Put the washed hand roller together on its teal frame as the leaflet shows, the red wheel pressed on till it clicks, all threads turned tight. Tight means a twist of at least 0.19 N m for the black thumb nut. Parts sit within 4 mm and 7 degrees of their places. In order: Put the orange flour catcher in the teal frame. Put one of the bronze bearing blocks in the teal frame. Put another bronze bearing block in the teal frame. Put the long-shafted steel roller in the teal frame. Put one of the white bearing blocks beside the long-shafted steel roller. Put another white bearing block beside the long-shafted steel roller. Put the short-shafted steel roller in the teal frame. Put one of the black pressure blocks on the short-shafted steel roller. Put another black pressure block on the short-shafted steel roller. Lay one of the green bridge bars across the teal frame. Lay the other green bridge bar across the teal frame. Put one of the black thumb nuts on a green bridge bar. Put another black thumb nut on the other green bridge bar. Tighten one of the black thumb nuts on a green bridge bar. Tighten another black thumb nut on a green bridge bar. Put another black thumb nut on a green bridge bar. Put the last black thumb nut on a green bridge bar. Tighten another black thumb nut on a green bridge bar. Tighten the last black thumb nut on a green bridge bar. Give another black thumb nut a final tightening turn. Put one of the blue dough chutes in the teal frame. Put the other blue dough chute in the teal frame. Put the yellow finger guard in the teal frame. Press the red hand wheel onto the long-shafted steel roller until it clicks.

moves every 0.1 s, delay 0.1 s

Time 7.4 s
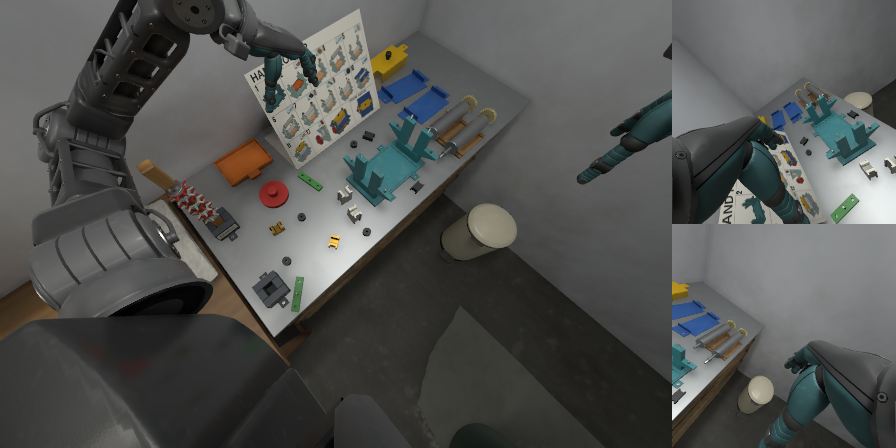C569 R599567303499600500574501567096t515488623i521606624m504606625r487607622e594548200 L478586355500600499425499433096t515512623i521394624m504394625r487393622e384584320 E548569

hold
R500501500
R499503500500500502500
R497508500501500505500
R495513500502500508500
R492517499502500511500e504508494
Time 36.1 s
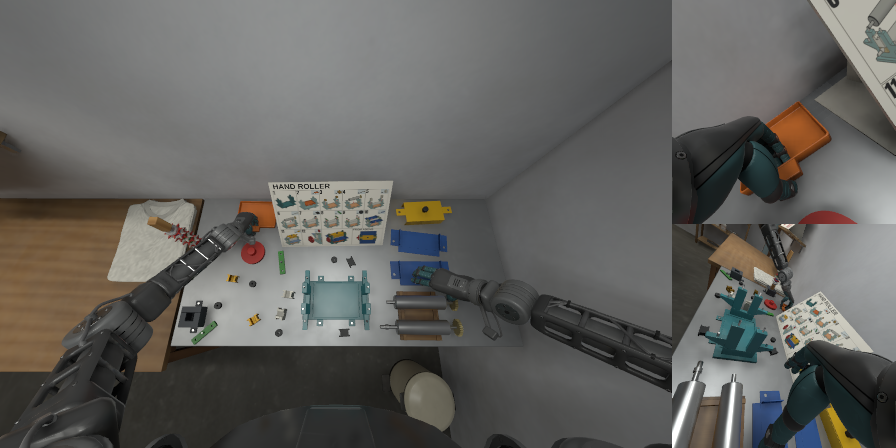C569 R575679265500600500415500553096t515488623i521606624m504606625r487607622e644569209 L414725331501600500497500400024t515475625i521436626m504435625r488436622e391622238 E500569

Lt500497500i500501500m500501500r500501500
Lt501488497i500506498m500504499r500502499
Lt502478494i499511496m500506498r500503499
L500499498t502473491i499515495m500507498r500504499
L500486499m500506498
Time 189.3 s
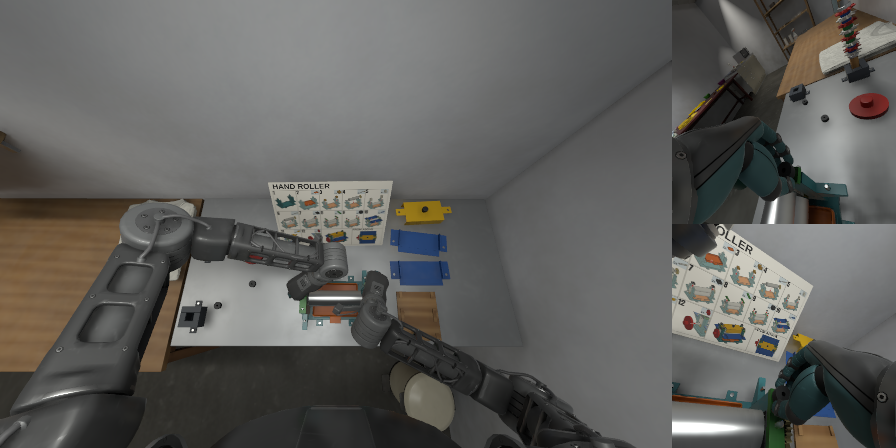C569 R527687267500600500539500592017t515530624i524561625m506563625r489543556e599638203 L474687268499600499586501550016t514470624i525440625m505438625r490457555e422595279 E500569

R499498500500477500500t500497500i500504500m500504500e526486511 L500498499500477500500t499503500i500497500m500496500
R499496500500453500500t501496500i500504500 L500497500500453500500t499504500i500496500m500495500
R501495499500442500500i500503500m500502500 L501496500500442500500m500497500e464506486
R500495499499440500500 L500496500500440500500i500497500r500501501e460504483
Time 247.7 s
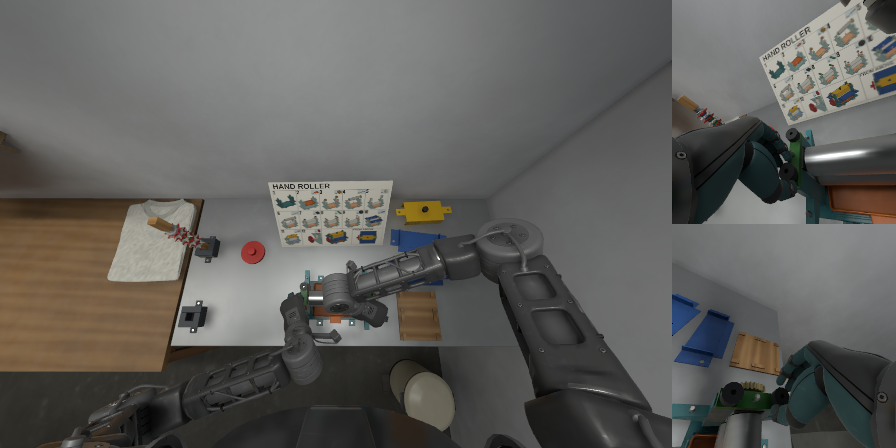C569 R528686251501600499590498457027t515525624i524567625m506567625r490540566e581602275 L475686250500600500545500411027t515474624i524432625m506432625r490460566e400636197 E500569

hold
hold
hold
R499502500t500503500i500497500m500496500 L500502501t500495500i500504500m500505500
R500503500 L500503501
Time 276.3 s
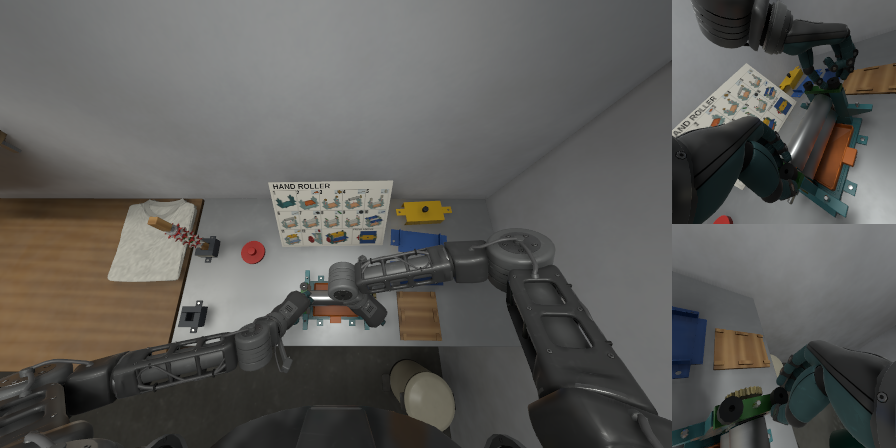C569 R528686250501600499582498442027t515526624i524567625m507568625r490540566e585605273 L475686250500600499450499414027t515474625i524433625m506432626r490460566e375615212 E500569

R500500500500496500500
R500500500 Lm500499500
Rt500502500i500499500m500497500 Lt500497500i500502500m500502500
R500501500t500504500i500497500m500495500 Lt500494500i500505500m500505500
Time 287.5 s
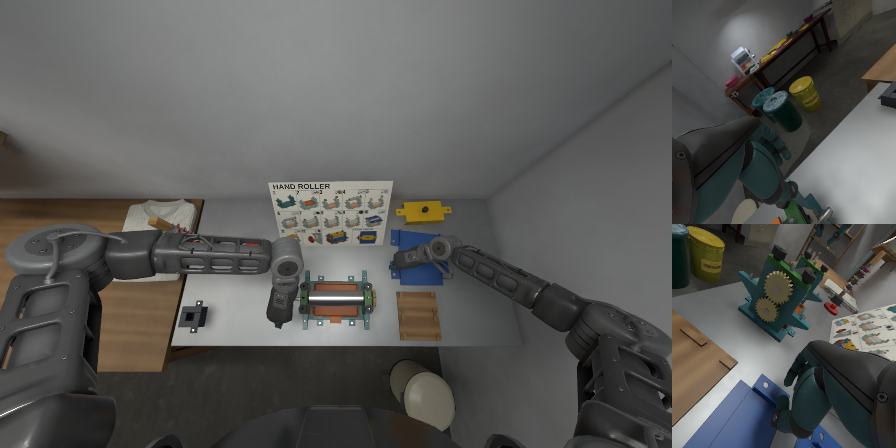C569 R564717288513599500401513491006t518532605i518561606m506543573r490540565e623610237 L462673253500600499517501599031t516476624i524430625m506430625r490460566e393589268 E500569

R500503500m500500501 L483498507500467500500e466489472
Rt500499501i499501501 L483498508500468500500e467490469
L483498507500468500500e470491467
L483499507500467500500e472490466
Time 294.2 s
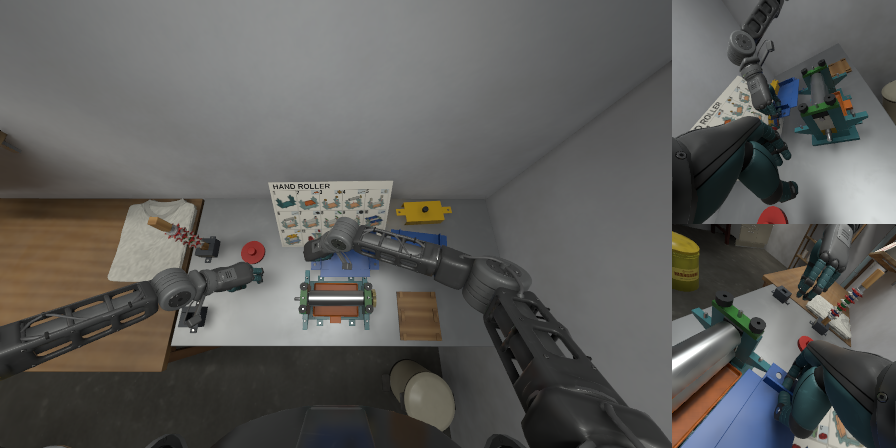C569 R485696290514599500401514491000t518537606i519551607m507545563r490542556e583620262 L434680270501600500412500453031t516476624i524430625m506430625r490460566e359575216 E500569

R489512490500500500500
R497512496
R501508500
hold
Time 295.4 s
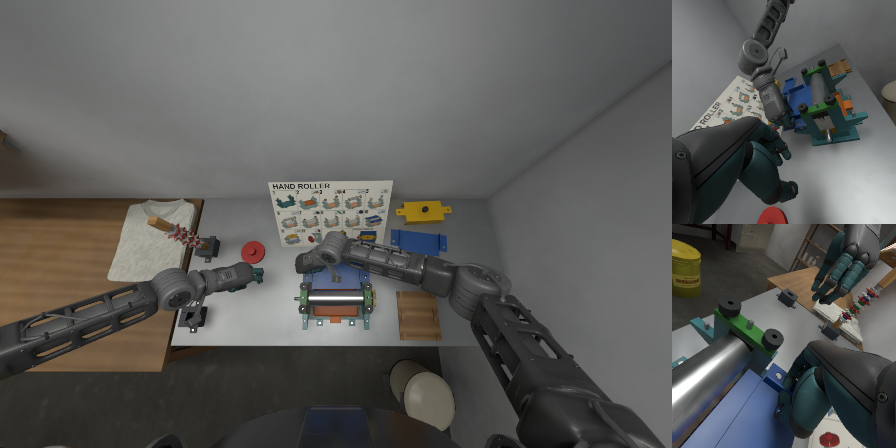C569 R480704282513599496401512490000t518537606i519551607m507545563r490542556e577625259 L434680270501600500412500453031t516476624i524430625m506430625r490460566e359575216 E500569

hold
hold
hold
R500501500500500499500
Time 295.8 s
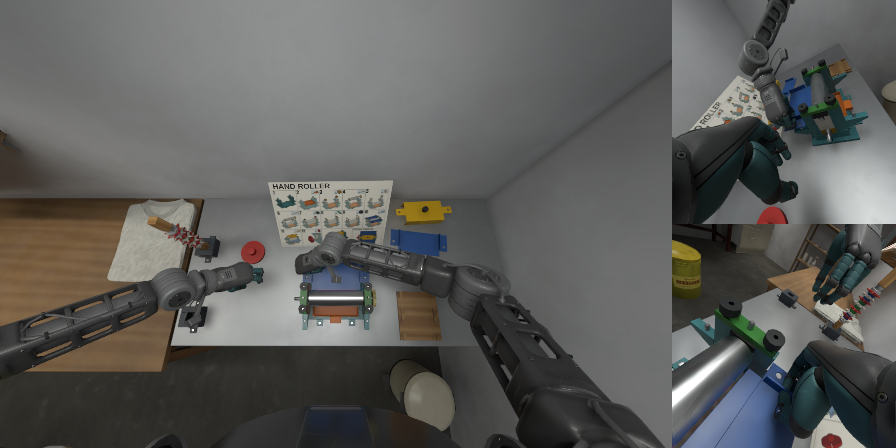C569 R480704281513599496401512490000t518537606i519551607m507545563r490542556e577625259 L434680270501600500412500453031t516476624i524430625m506430625r490460566e359575216 E500569

R499503500500500498500
R499505500
R499505500
R500505500500499500500
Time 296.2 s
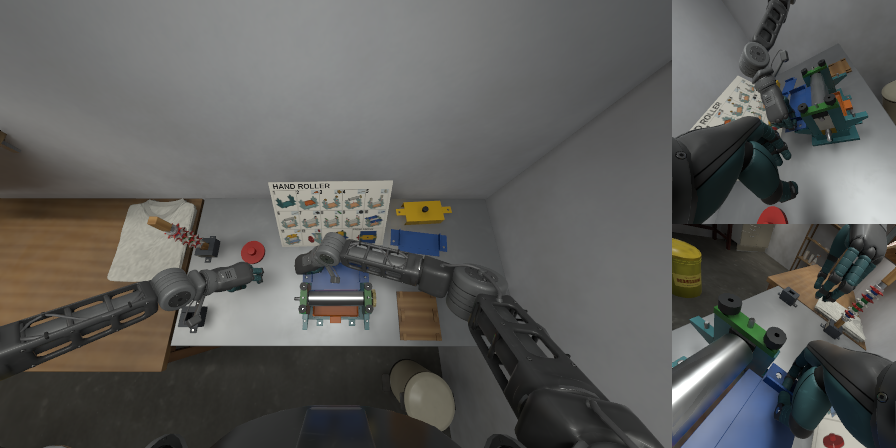C569 R479705282514599496401513490000t518537606i519551607m507545563r490542556e575625259 L434680270501600500412500453031t516476624i524430625m506430625r490460566e359575216 E500569

R500505499500498500500
R500504500500501500500
R500503501500504499500
R501503501500502499500
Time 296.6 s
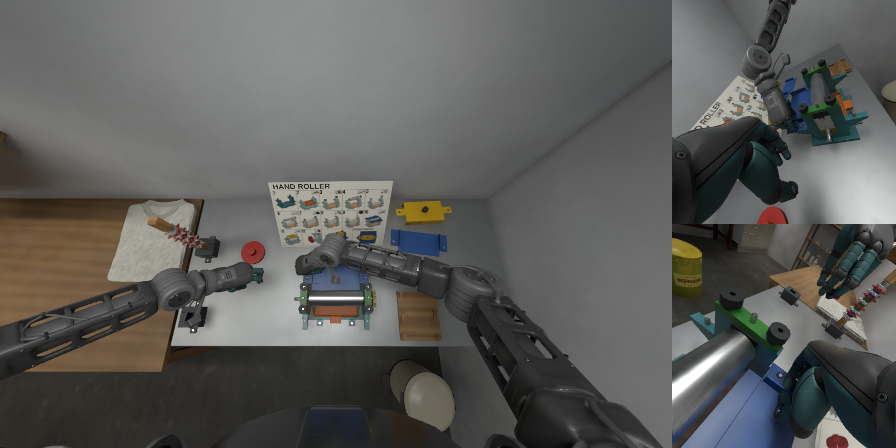C569 R479708281514599496401513492000t518537606i519551607m507545563r490542556e575626258 L434680270501600500412500453031t516476624i524430625m506430625r490460566e359575216 E500569

R500503500500499500500
hold
R500500500500499499500
hold
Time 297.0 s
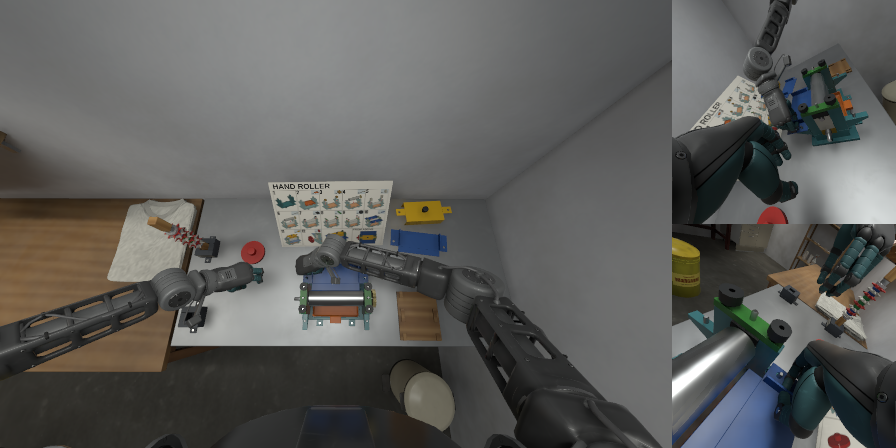C569 R479708281513599496401513491000t518537606i519551607m507545563r490542556e574626258 L434680270501600500412500453031t516476624i524430625m506430625r490460566e359575216 E500569

hold
R500501500500500500500t502518488i504484487r500501499
Rt500507496i501494496r500501500
Rt500499500i500501500r500499500
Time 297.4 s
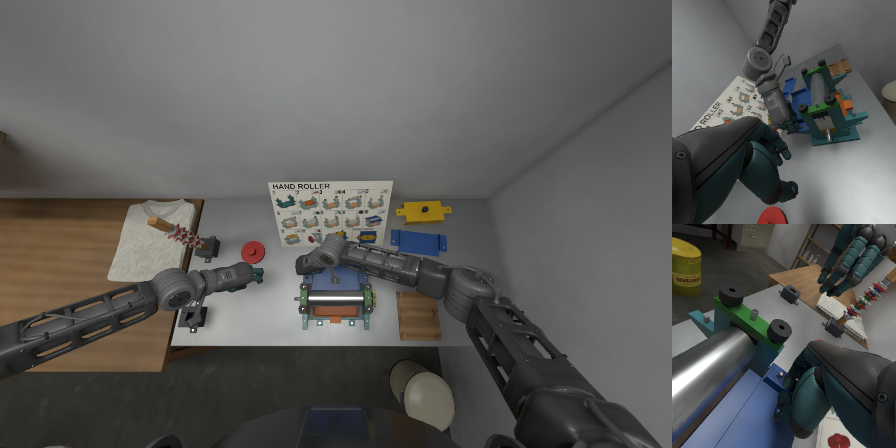C569 R479708282513599496401513490000t518537606i519551607m507545563r490543556e574626258 L434680270501600500412500453031t516476624i524430625m506430625r490460566e359575216 E500569

R500500500t500497500i500503500r500499501
Rt500495500i499505500
R500500500t500489501i498514501m500499505r500499504
Rt500493501i499511501m500500506r500499505
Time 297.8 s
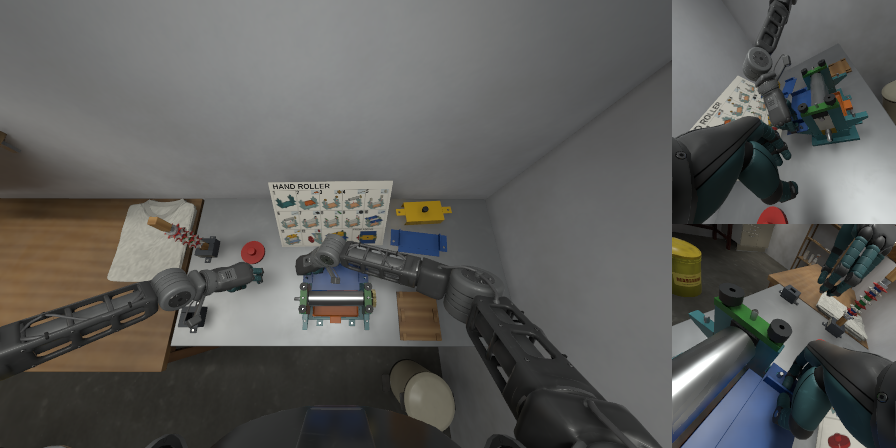C569 R479708282514599496401513490005t518530607i519558607m507544564r490542558e574626258 L434680270501600500412500453031t516476624i524430625m506430625r490460566e359575216 E500569

Rt500498500i499507501m500500506r500499505
Rt500502499i500503501m500500506r500499505
Ri499503501r500499504
Rm500500503r500500503
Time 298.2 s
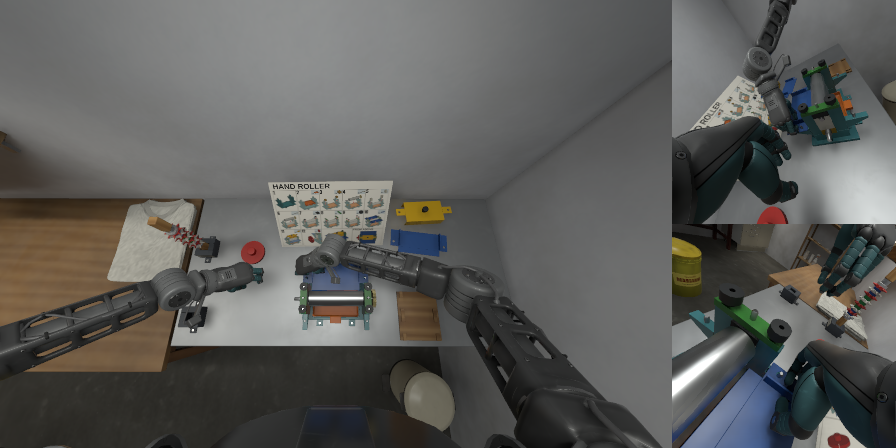C569 R479708282514599496401513490010t518528606i518563607m507544572r490540564e574626258 L434680270501600500412500453031t516476624i524430625m506430625r490460566e359575216 E500569

R500500500
R500497500m500500501r500500501
R501485500500501500500i499502502
R502471501500503500500i500500501
R510459504500510499500i500499500
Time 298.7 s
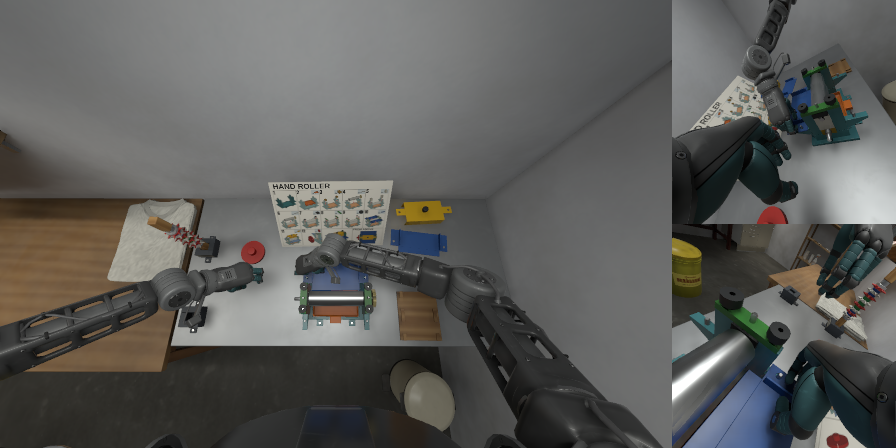C569 R480704282514599496401513491011t518529606i517566609m507544574r490540566e577625259 L434680270501600500412500453031t516476624i524430625m506430625r490460566e359575216 E500569

R518455507500519498500
R528461510500526497500i500499499
R535471513499531497500e537492491
R542481515499534497500
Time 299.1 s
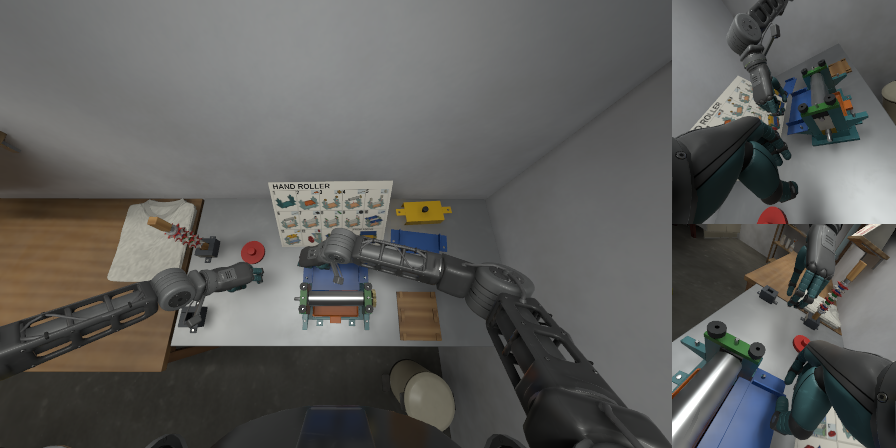C569 R487689284515599493402516515011t518529606i517565608m507544574r490540566e587622258 L434680270501600500412501453031t516476624i524430625m506430625r490460566e359575216 E500569

R546488515499534497500
R547495515500534497500
R547499515500535497500
R547502515500535496500
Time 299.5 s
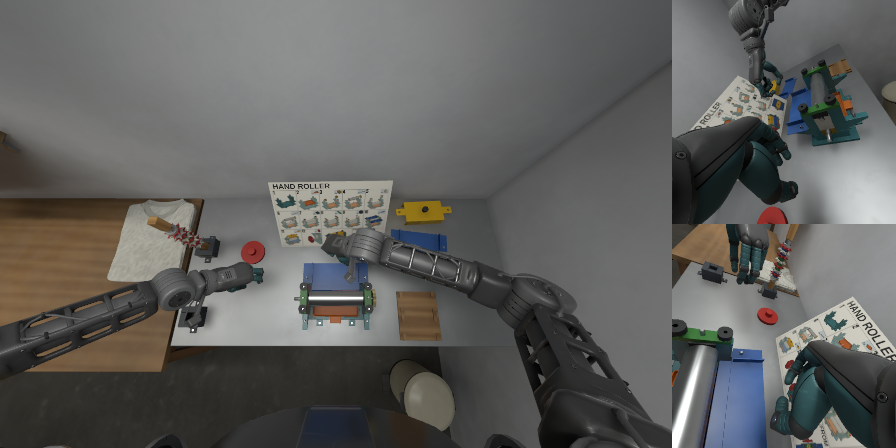C569 R505683290513598485421520559011t518529606i517565608m507544574r490540566e602620251 L434680270501600500412501453031t516476624i524430625m506430625r490460566e359575216 E500569

R548505515499534496500
R547508515500534497500e517497484
R547509514500534497500
R547510513500535496500
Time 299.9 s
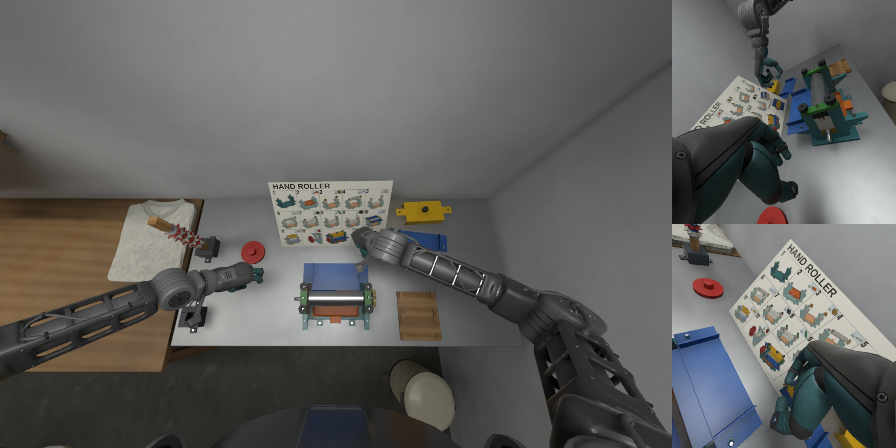C569 R525685296509597479460523589011t518529606i517565608m507544574r490540566e611619243 L434680270501600500412500453031t516476624i524430625m506430625r490460566e359575216 E500569

R547512513500535496500
R547514513500534496500
R547514512500534497500
R546515512500534497500e502501494
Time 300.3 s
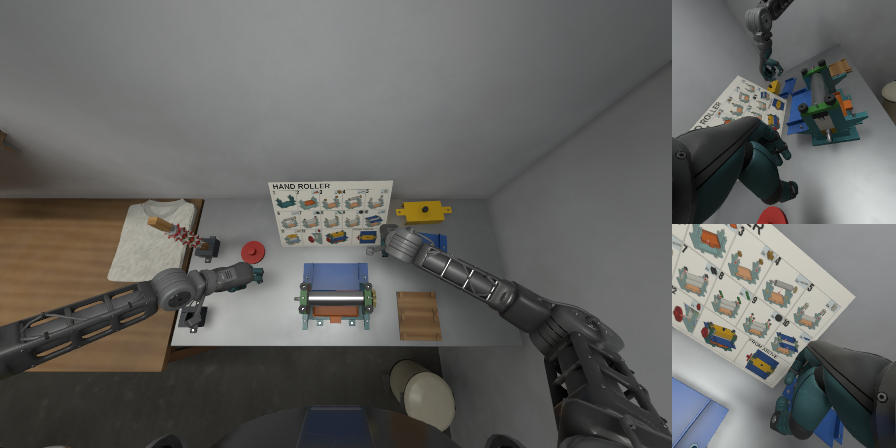C569 R544690302502597476509524597011t518529606i517565608m507544574r490540566e614620237 L434680270501600500412500453031t516476624i524430625m506430625r490460566e359575216 E500569

R546515511500534496500
R546515512500534496500
R545517510500534497500
R545518510500534497500
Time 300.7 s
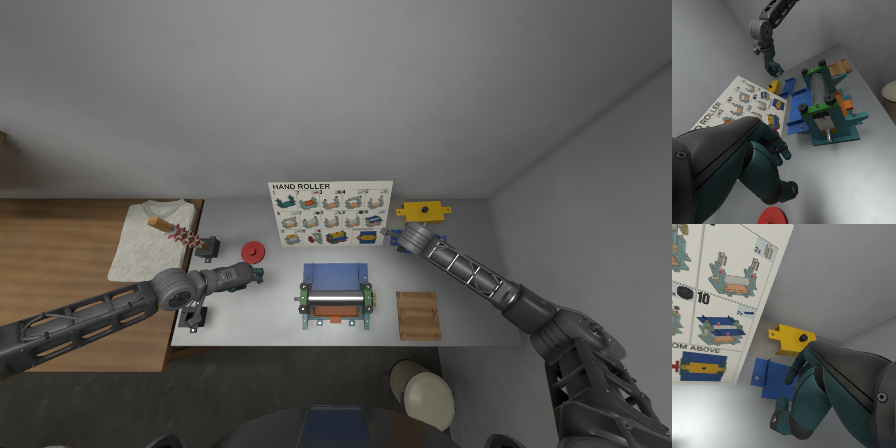C569 R563696307495597476555523580011t518529606i517565608m507544574r490540566e614621235 L434680270501600500412500453031t516476624i524430625m506430625r490460566e359575216 E500569

R545518510499534496500
R544518510499534496500e490505507
R544518509500534496500e489504509
R546519508500534496500e487505510
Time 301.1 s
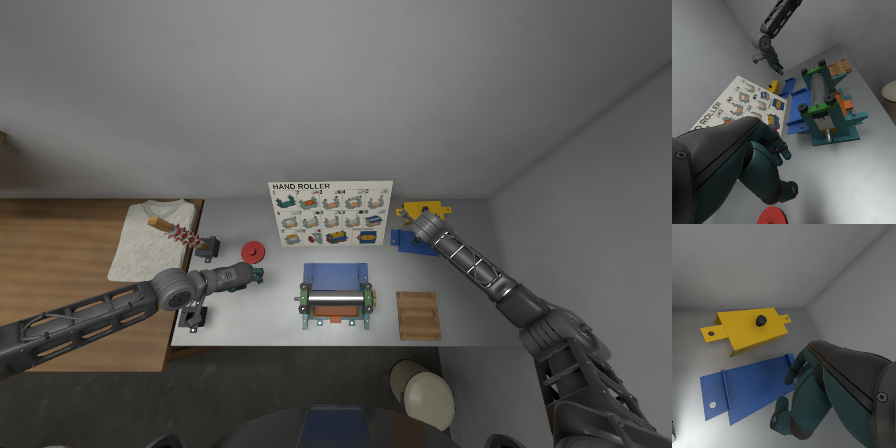C569 R584704311488597480591519538011t518529606i517565608m507544574r490540566e610624236 L434680270501600500412500453031t516476624i524430625m506430625r490460566e359575216 E500569

R546521507500531497500e486505512
R545522507500524497500e488502512
R543521507500516498500
R529518504500508499500
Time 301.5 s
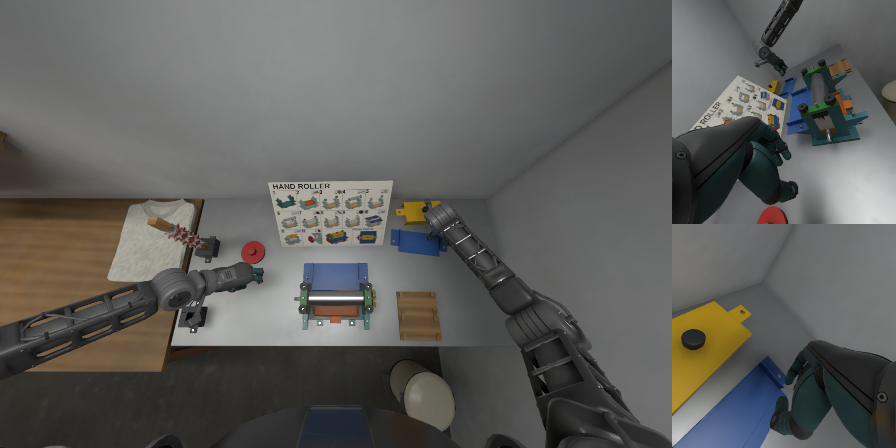C569 R601712315485598485599515501011t518529606i517565608m507544574r490540566e606625240 L434680270501600500412500453031t516476624i524430625m506430625r490460566e359575216 E500569

R514513502
R503507500
R501502500
hold
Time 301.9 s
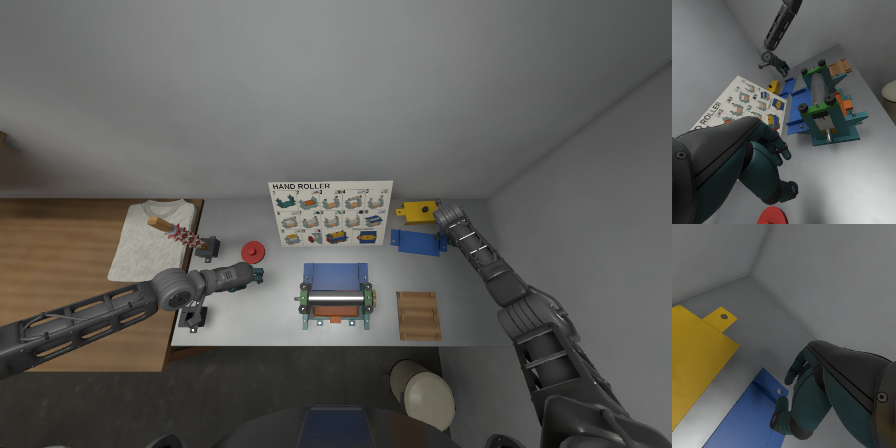C569 R609718316485598486599515494011t518529606i517565608m507544574r490540566e603625243 L434680270501600500412500453031t516476624i524430625m506430625r490460566e359575216 E500569

hold
hold
R500510499
R500520498
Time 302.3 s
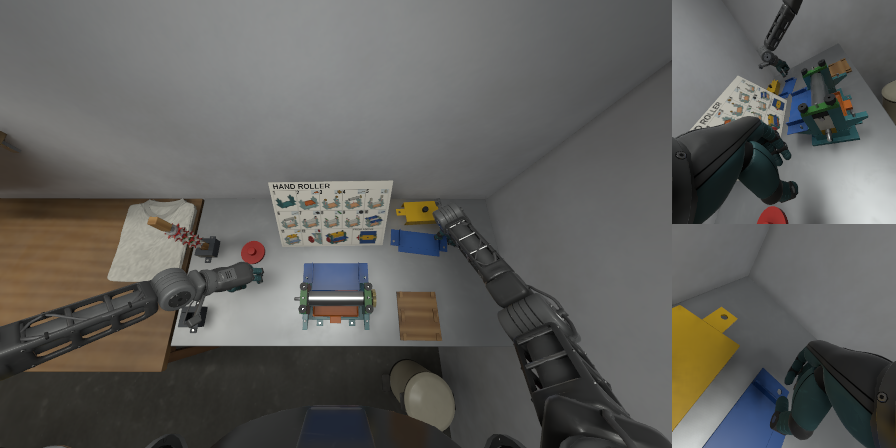C569 R609719316485598486599514494011t518529606i517565608m507544574r490540566e602625243 L434680270501600500412500453031t516476624i524430625m506430625r490460566e359575216 E500569

R499524498
R499522500501500500500
R500517500
R500512499
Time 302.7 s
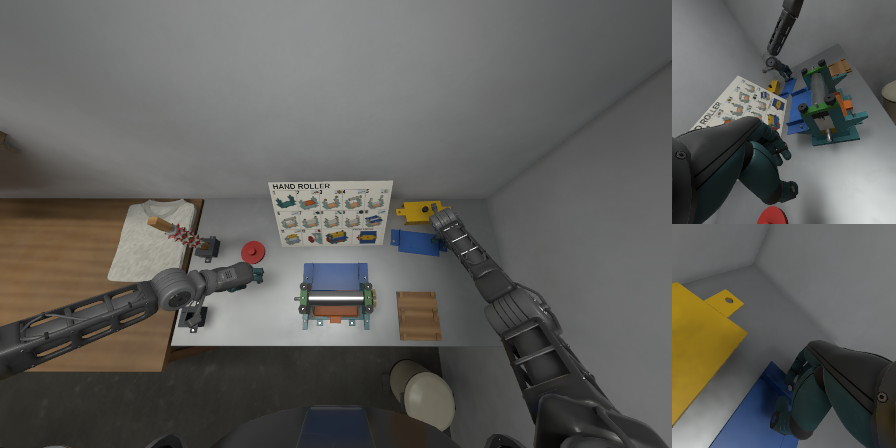C569 R609727315485598487599515494011t518529606i517565608m507544574r490540566e597627246 L434680270501600500412500453031t516476624i524430625m506430625r490460566e359575216 E500569

R500506499
R499503500
hold
Ri500502502
Rt500505500i500497502
hold
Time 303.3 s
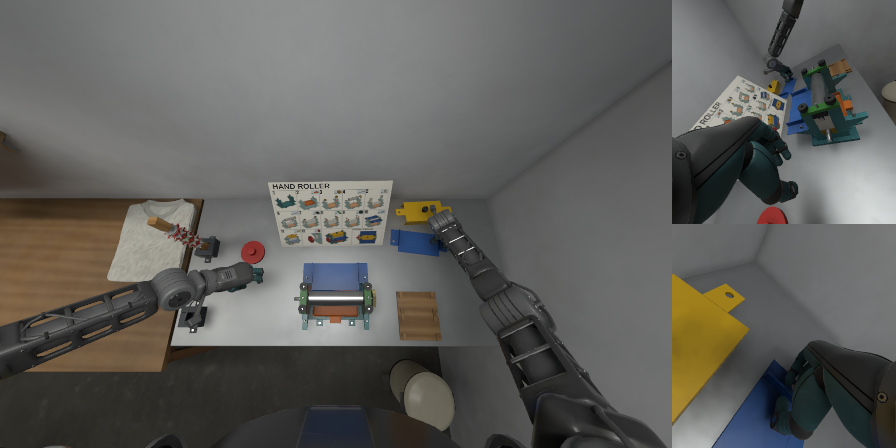C569 R609729315485598487599514494010t518529606i518563606m507544574r490540566e595627247 L434680270501600500412500453031t516476624i524430625m506430625r490460566e359575216 E500569

hold
Rt499502500i500496501
hold
Rt500502500i500496501
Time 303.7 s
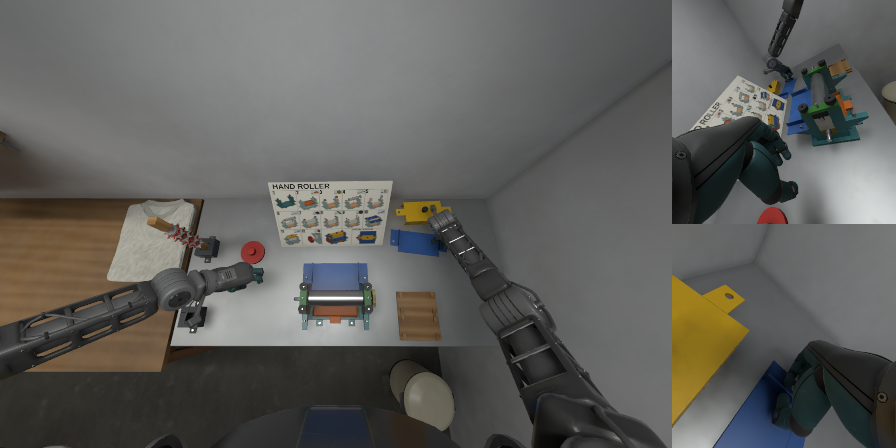C569 R610729315485598487599514494003t518534606i518559607m507544574r490540566e595627247 L434680270501600500412501453031t516476624i524430625m506430625r490460566e359575216 E500569

Rt500503500i500496501
Rt500498500
Ri500496501
Rt500504498i500498499
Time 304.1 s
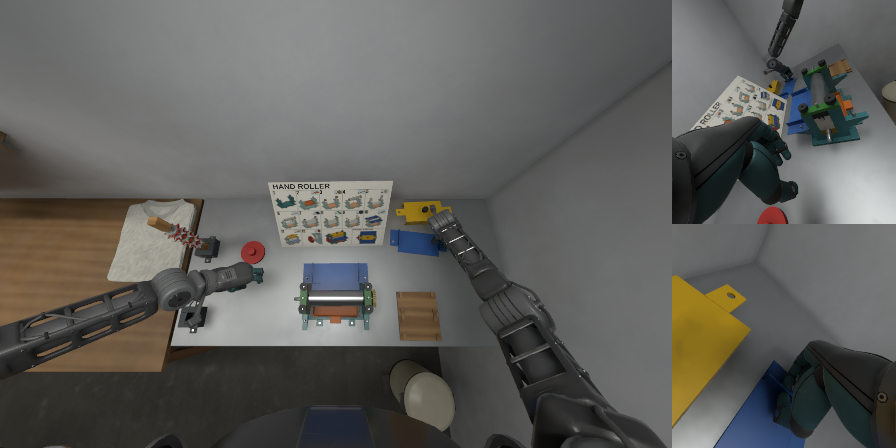C569 R609729315485598487599514494000t517534607i519554607m507544574r490540566e595627247 L434680270501600500412500453031t516476624i524430625m506430625r490460566e359575216 E500569

Rt502515493i502491494m500500498r500500498
Rt503523486i504484488m500500497r500500497
R500499499t503523484i504482486m500500497r500500497
R500487500t504524484i505481486m500500497r500500497
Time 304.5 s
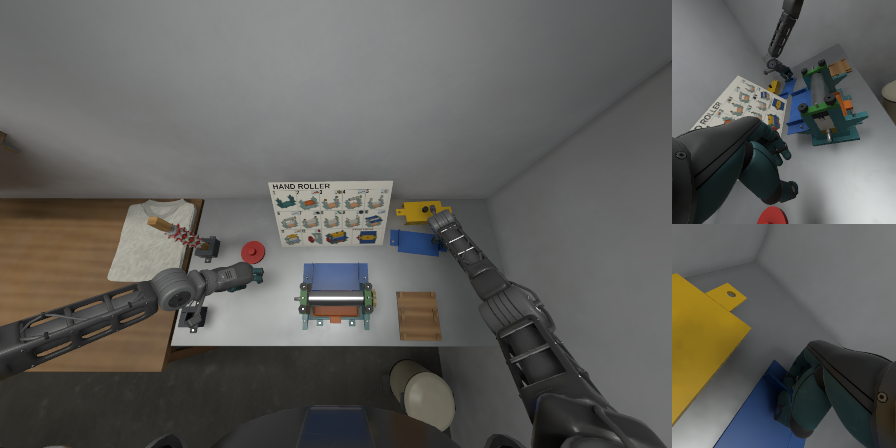C569 R609729315485598487599514494000t518537606i519551606m507544572r490540564e595627247 L434680270501600500412500453031t516476624i524430625m506430625r490460566e359575216 E500569

R499472500500499501500i505480484m500500497r500500497
R498453500500494501500t504524483m500500497r500500497
R494442499500488500500m500500497r500501497e541484478
R486441496500480500500e541480479
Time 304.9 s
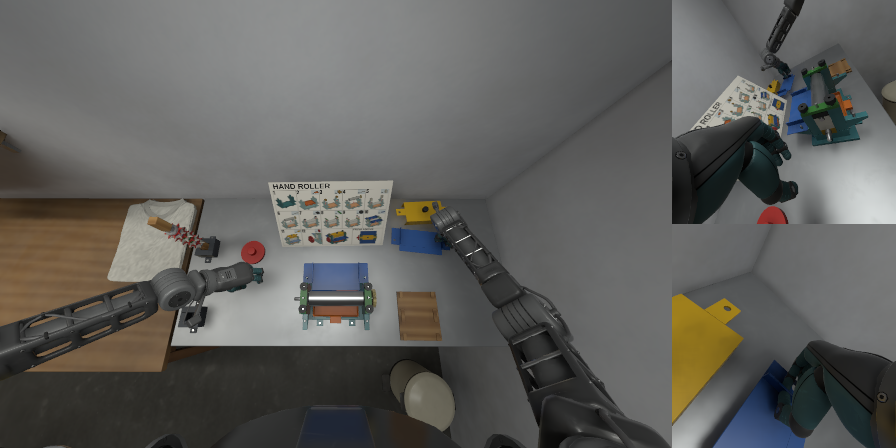C569 R608719315485598487599514498000t518538606i519552607m507544568r490540560e603626242 L434680270501600500412500453031t516476624i524430625m506430625r490460566e359575216 E500569

R477446493499473501500m500500497r500501497
R466455487499469501500
R459463483500467501500m500500497r500501498
R453471479500467501500
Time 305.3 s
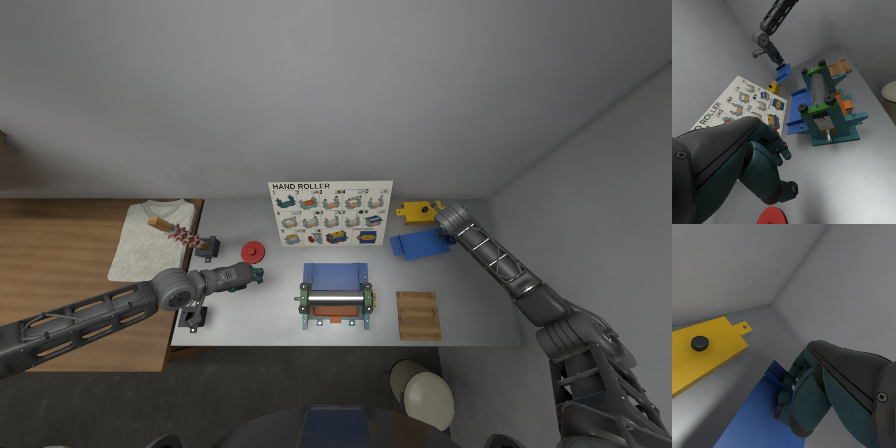C569 R600697312492598482594514532000t518538606i519552607m507544565r490541557e618618233 L434680270501600500412501453031t516476624i524430625m506430625r490460566e359575216 E500569

R450477477499467501500
R448482476499467501500i505479483m500501499r500501499e509492495
R448485475500467501500e506494496
R448487473500467500500e503497497
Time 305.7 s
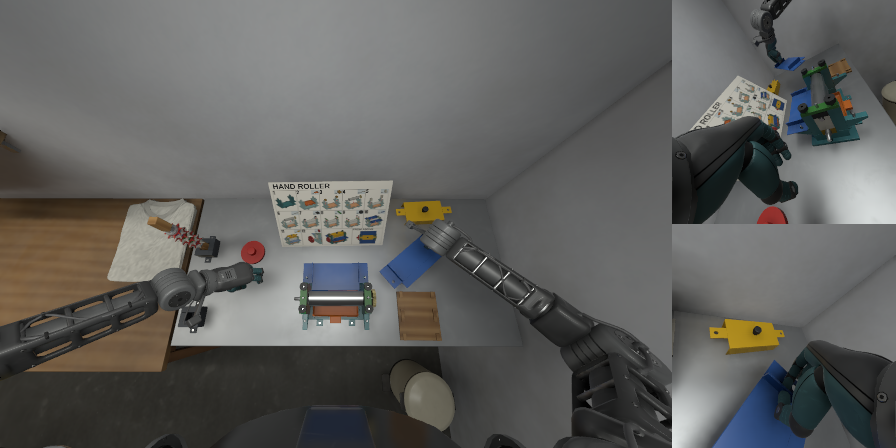C569 R580686302501598480568514572000t518538607i519552607m507544563r490543556e624614228 L434680270501600500412500453031t516476624i524430625m506430625r490460566e359575216 E500569

R448489472499467500500e501500499
R448490472499468501500e499502501
R449491471499468501500e497503502
R449491470499467501500
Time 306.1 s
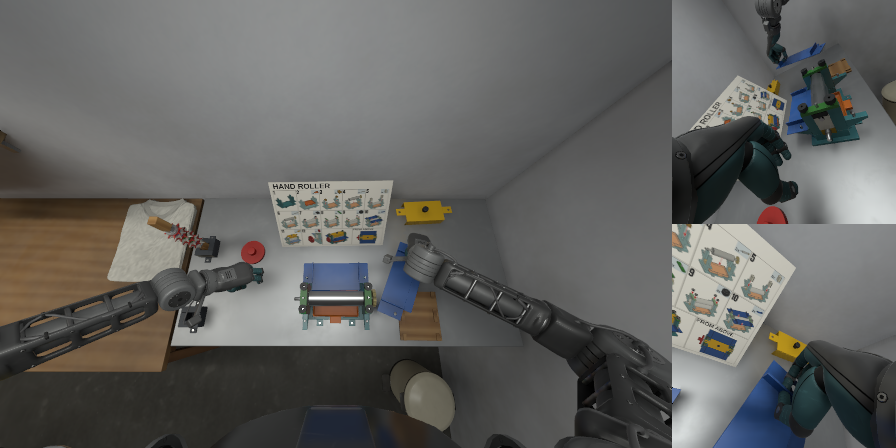C569 R558681291510598483527514595000t518538607i519551607m507545563r490543555e624614228 L434680270501600500412500453031t516476624i524430625m506430625r490460566e359575216 E500569

R449492470499467500500
R449493469500467500500
R449494468500467501500
R450494467499468501500
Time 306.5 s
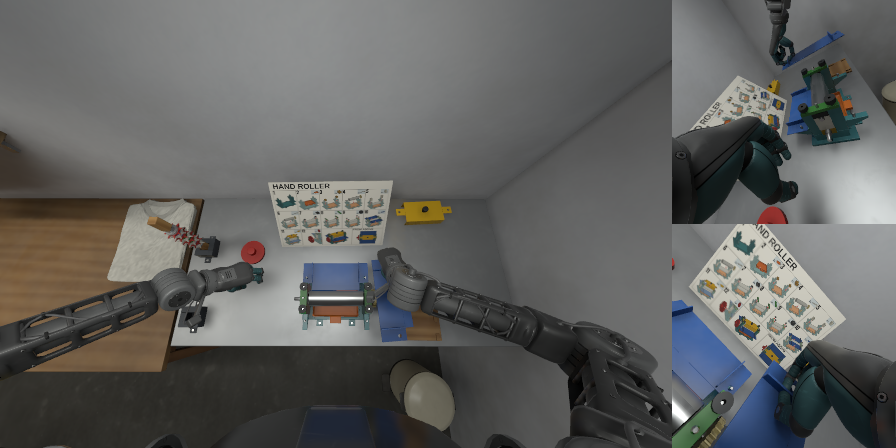C569 R537678278517598489480514597000t518538607i519551607m507545563r490543555e621617229 L434680270501600500412500453031t516476624i524430625m506430625r490460566e359575216 E500569

R452495467499468500500e483510514
R452496466499467500500
R452497466499467500500
R453497465499467500500
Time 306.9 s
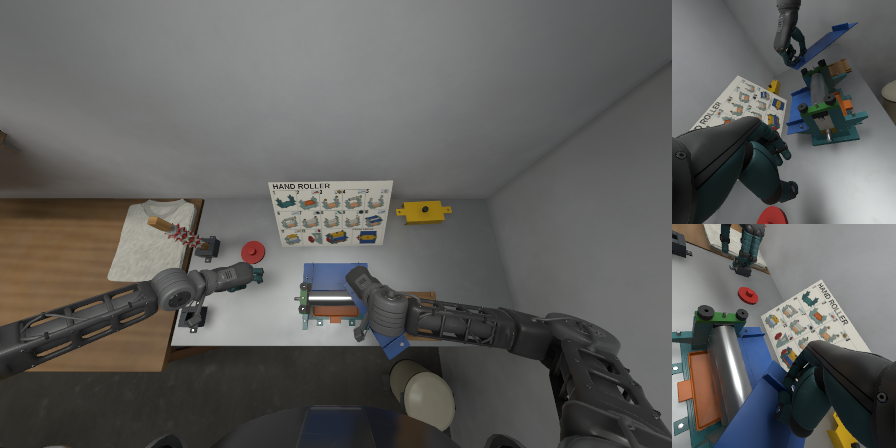C569 R515676262520598499433514573000t518538607i519551607m507545563r490543555e611623235 L434680270501600500412500453031t516476624i524430625m506430625r490460566e359575216 E500569

R453498465499467500500
R455500464499468500500e468510520
R456502463499468500500e465509521
R459507463499469500500e464508518
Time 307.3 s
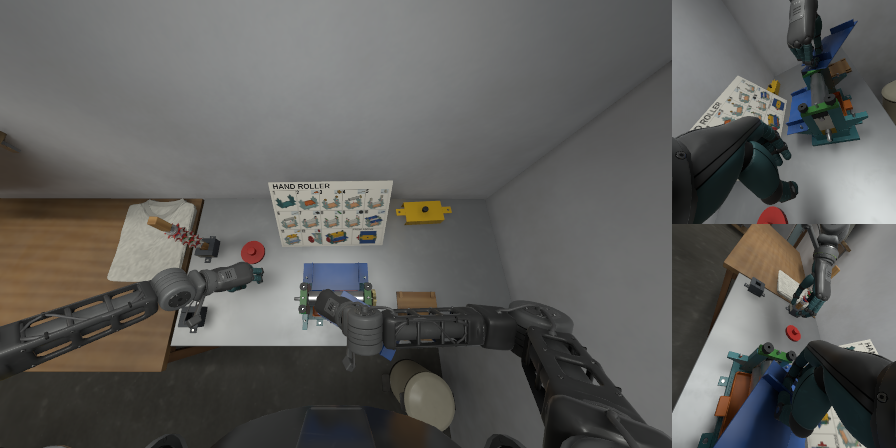C569 R495676248518598508407514534000t518538607i519551607m507545563r490543555e598628243 L434680270501600500412500453031t516476624i524430625m506430625r490460566e359575216 E500569

R463513464499472500500
R473522471500479500500
R483531479500486500500
R493541488499492499500
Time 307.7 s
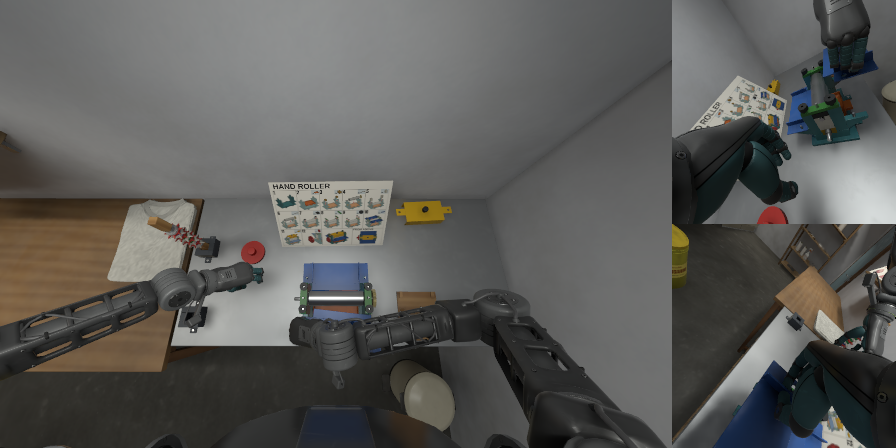C569 R482681236514598514401514501000t518538607i519551607m507545563r490543555e588631246 L434680270501600500412500453031t516476624i524430625m506430625r490460566e359575216 E500569

R498545495499496499500
R500536499
R500521499
R500508500
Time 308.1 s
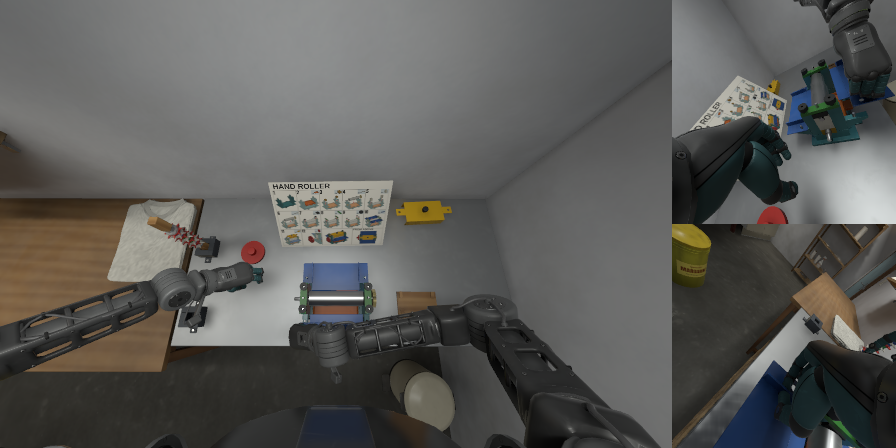C569 R480698232514598514401515493000t518538607i519551607m507545563r490543555e585633243 L434680270501600500412500453031t516476624i524430625m506430625r490460566e359575216 E500569

R500502500
hold
hold
hold
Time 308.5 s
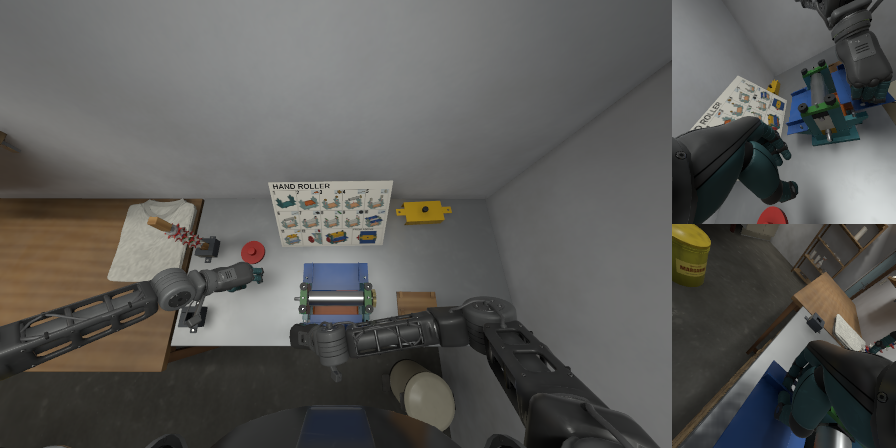C569 R480700232513598514401514493000t518538607i519551607m507545563r490543555e585634243 L434680270501600500412500453031t516476624i524430625m506430625r490460566e359575216 E500569

R500502506
R500505512499500499500
R499506515t503523482i505479481
R499505513499500500500e498495509
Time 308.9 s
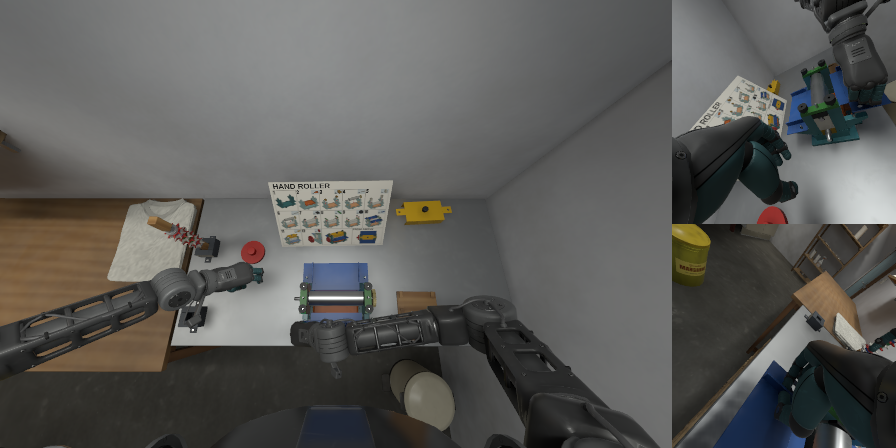C569 R480702234514598513401515493000t518538607i519551607m507545563r490543555e585633243 L434680270501600500412500453031t516476624i524430625m506430625r490460566e359575216 E500569

R499504508
hold
hold
hold
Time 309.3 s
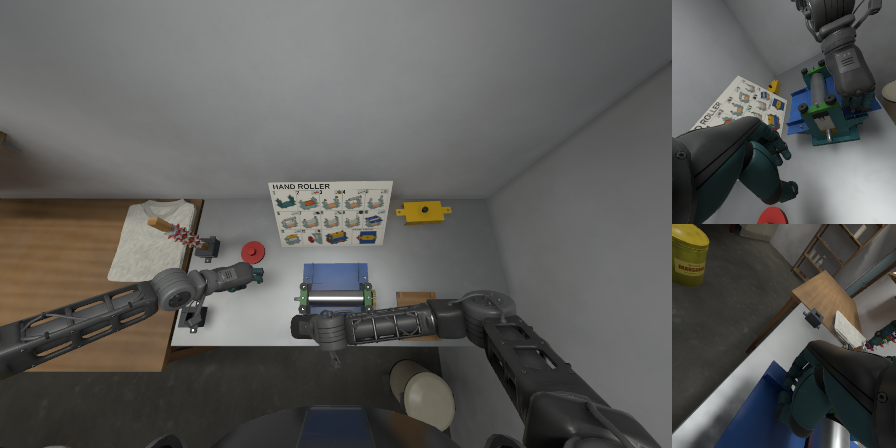C569 R480704238513598512401514493000t518538607i519551607m507545563r490543555e584632246 L434680270501600500412500453031t516476624i524430625m506430625r490460566e359575216 E500569

hold
R501501500
R500502499500501500500
R500504499
R500505499
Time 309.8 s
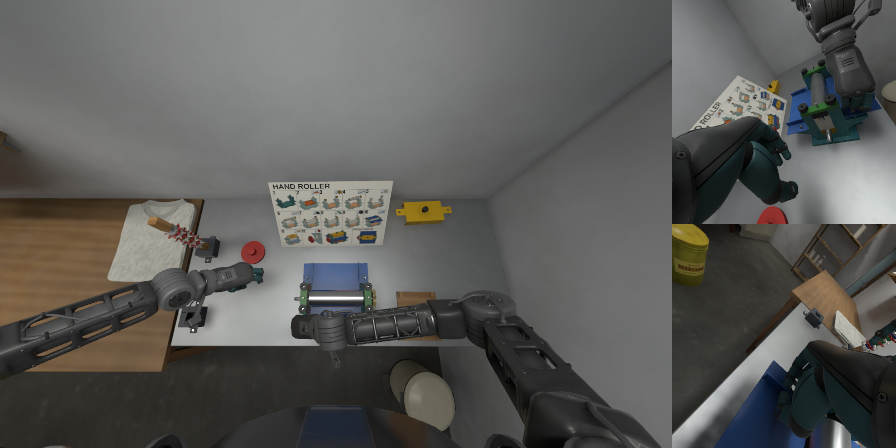C569 R480704238513598512401514494000t518538607i519551607m507545563r490543555e585633245 L434680270501600500412500453031t516476624i524430625m506430625r490460566e359575216 E500569

R500506500500498499500
R500505499
R500504501500501500500
R500503501500504500500
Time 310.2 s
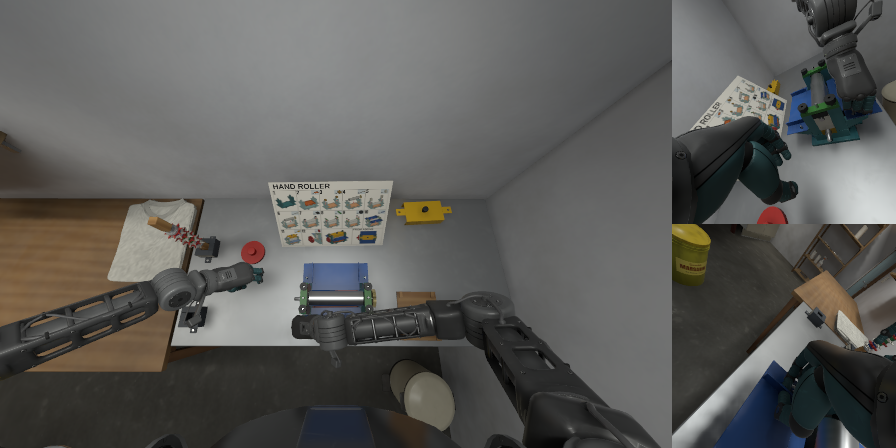C569 R480706238513598512401514492000t518538607i519551607m507545563r490543555e584633245 L434680270501600500412500453031t516476624i524430625m506430625r490460566e359575216 E500569

R500503501
R500503499500499499500
hold
R500500500
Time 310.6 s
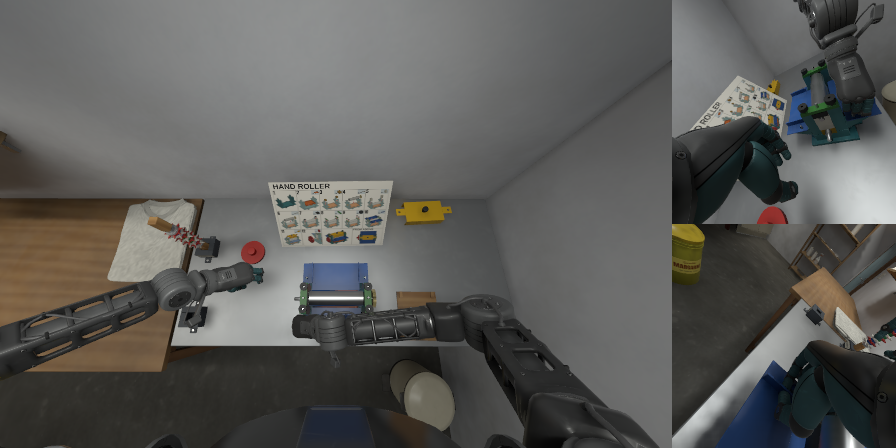C569 R480708238513598512401514495000t518538607i519551607m507545563r490543555e584633244 L434680270501600500412500453031t516476624i524430625m506430625r490460566e359575216 E500569

hold
hold
R500500500500500500500t501513493i502488492
Rt501500500i500499500
Rt500498500i500502500
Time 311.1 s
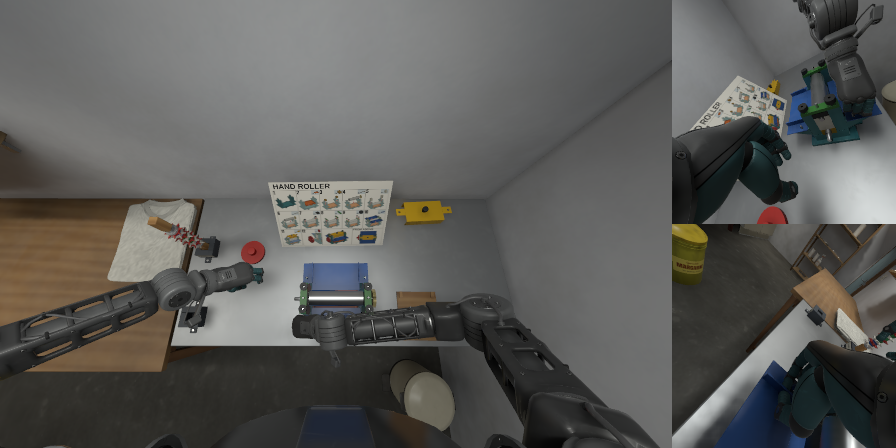C569 R480708238513598512401514494000t518538607i520551607m507545563r490543555e584633244 L434680270501600500412500453031t516476624i524430625m506430625r490460566e359575216 E500569

R500500500t500496500i499504500
Rt500492500i499511500m500499503r500499503
Rm500499507r500498506
Rt500498499i499506500m500498507r500497507
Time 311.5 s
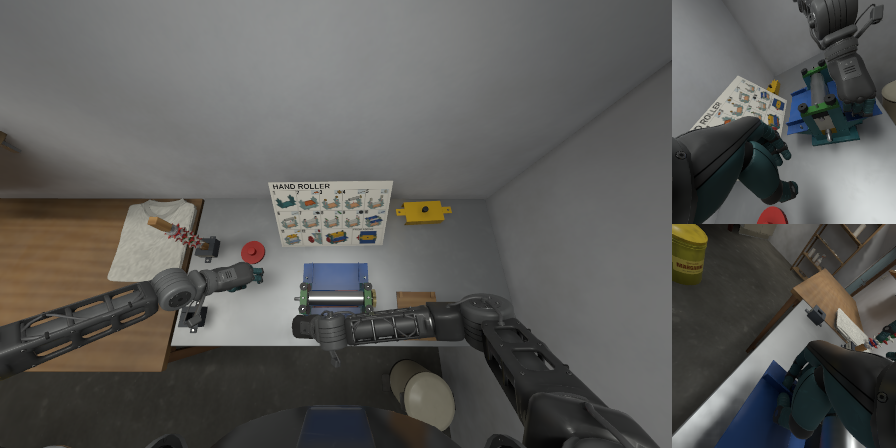C569 R480708238513598512401514494003t518533607i519556607m507545563r490543556e584633244 L434680270501600500412500453031t516476624i524430625m506430625r490460566e359575216 E500569

Ri499503501m499500506r500498506
Rm499500505r500499504
Rt500501500r500500503
R500500500
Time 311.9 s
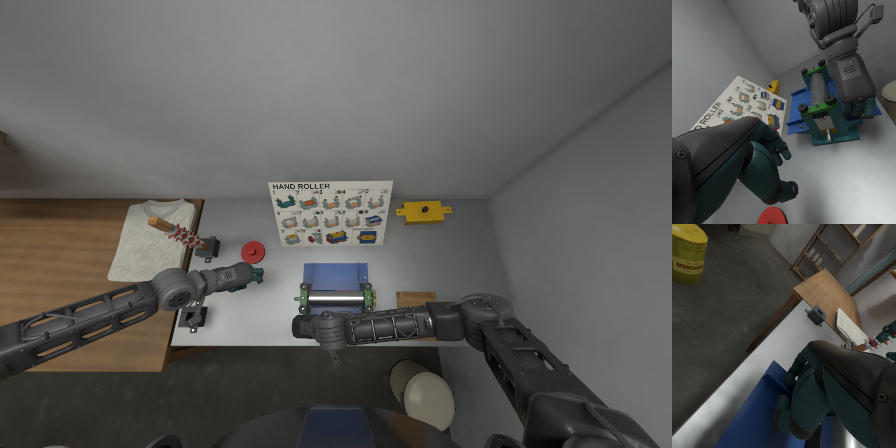C569 R480708238513598512401514494007t518531606i518562607m506543572r490540564e584633244 L434680270501600500412500453031t516476624i524430625m506430625r490460566e359575216 E500569

hold
R500495500m500500501
R500487500
R500477500
